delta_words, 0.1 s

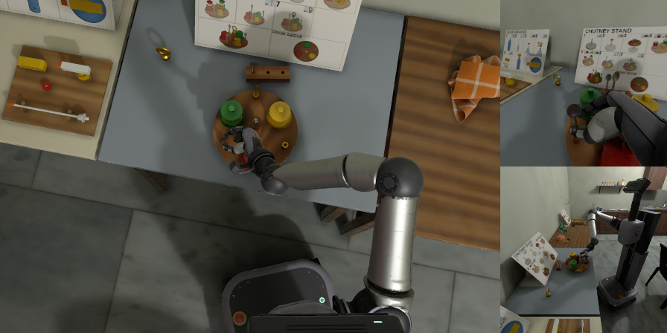R -63 1298 328, -73 67 13, 20 3 98, 9, tips 13 24 105, 13 54 106, 6 37 60, -8 34 55. Base. Camera 1411, 0 98 20, 100 0 0

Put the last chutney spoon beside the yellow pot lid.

R right 14 up 27 near 1 open 2t500499500i500501500m499500501r500500500 B500500500
